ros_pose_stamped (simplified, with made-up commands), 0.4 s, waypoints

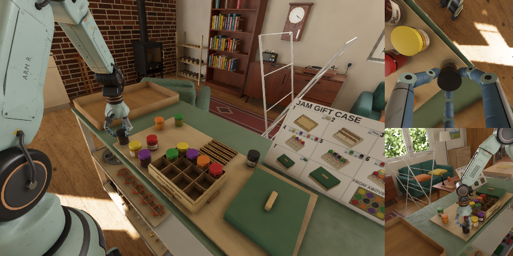R 317 275 86, -1 0 -100, -26 97 0, 40, tips 0 -27 146, 25 15 146, -24 14 146. Base. Camera 60 -373 533, 62 56 -55, 68 -73 4
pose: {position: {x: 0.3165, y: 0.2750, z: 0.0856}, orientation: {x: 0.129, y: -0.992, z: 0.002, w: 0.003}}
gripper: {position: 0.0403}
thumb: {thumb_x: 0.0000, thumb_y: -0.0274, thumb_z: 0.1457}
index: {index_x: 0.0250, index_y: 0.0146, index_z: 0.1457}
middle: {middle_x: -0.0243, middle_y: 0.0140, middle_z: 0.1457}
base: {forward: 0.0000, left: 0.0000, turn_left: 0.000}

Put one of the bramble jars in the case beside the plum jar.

pose: {position: {x: 0.3232, y: 0.2470, z: 0.1615}, orientation: {x: 0.129, y: -0.992, z: 0.002, w: 0.003}}
gripper: {position: 0.0254}
thumb: {thumb_x: 0.0000, thumb_y: -0.0088, thumb_z: 0.1379}
index: {index_x: 0.0010, index_y: 0.0007, index_z: 0.1339}
middle: {middle_x: -0.0007, middle_y: 0.0004, middle_z: 0.1339}
